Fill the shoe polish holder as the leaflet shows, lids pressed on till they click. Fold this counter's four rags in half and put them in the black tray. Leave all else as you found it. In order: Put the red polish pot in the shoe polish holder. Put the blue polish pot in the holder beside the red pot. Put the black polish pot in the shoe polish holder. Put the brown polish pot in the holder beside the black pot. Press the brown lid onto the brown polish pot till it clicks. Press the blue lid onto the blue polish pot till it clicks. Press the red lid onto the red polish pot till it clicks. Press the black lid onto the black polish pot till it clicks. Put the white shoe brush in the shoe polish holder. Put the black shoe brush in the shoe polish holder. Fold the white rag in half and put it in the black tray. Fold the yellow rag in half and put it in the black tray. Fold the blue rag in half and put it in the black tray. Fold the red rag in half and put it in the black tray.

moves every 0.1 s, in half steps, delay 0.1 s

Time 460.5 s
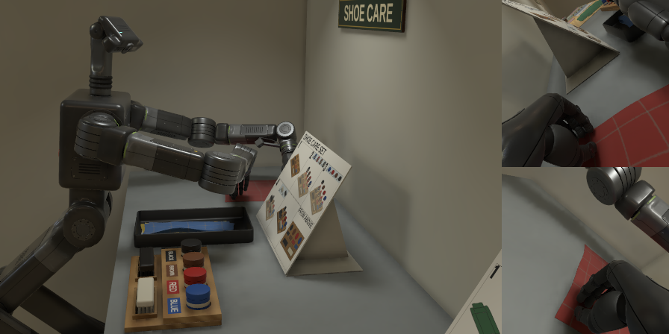C515 R490651713497597524487476596006t515536624i521557625m504557625r488558622l472560609e484602603 L538652716503599485483516597014t515467624i521438626m504439625r488437622l473435609e461608760

R497478504t500485501 L497472506
R497474511t500488500i500504500m500504500r500504500l500504500 L497468515502500499500t500506500i500497500m500496500r500496500l500497500
R495472521497498499500i500509500m500508500r500509500l500509500 L494474523503500501500t500510501i500491500m500491500r500491500l500491500e500478513
R496480527493498499500t500495499i500514500m500513500r500514500l500513500 L493482531504500500500t500511501i500490500m500490500r500490500l500490500
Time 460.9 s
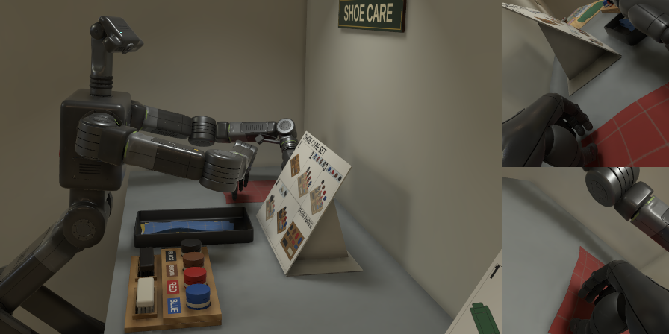C515 R490648714497597524487476596032t515518625i521564625m504565625r488565622l472567609e485600603 L538648717503599485483515597021t515471624i521435626m504435625r488434622l472433609e461607762

R495486534492500497500t500496499i500515500m500514500r500514500l501512500 L494486537505500502500
R494492537492500497500l500508500 L493490539505502502500
R493494539492500497500l500505500 L493490539505502502500l500499500
R492494538490500498500i500501500 L492492540507500501500
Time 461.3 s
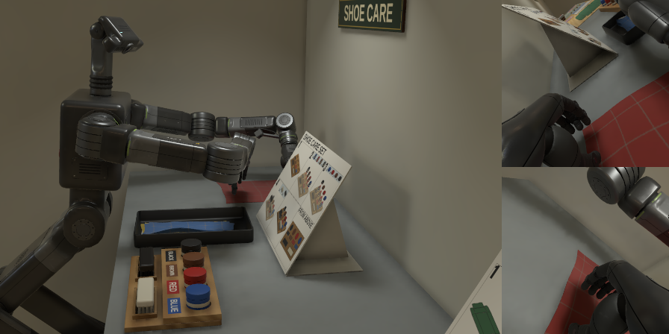C515 R490646720498598519486481597053t515512624i521581625m504581625r487581622l473582610e486597611 L537645724502599488483512598041t515481625i521425626m504425625r487424622l472423609e460604764

R492492538490500498500e501480554 L492492540507500501500
R494492537492498497500e498480553 L492492540
R494494537493498499500 L493492539504502500500
R494494537493500499500 L493490539507500501500
